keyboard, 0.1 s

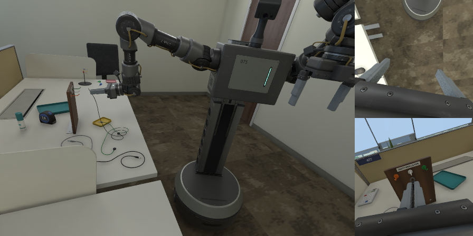R -397 346 861, -96 16 -23, -23 2 97, 5. L 412 136 459, 0 100 0, 100 0 -1, 110. Camera 549, 6 45 89, 99 -13 0

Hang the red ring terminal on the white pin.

R> a7 r1 s2 i1 e1 l1 x4
